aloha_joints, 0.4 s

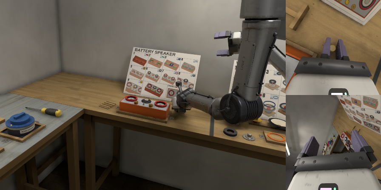R joints -8 11 -23 137 12 -47 -124, 410 -71 362, 83 52 -21, 12 -54 -83, 94. L joints -5 -3 -10 83 23 -32 145, 459 87 25, 67 -37 -64, -48 -88 0, 18. Torso joints 551. Base. Camera -358 844 519, 78 -50 -37, -52 -85 7
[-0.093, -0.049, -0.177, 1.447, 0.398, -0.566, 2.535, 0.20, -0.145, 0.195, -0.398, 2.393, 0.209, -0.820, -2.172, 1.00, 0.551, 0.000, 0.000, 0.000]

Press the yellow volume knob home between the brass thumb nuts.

[-0.102, -0.045, -0.178, 1.491, 0.378, -0.598, 2.561, 0.10, -0.145, 0.195, -0.398, 2.392, 0.209, -0.819, -2.172, 1.00, 0.551, 0.000, 0.000, 0.000]
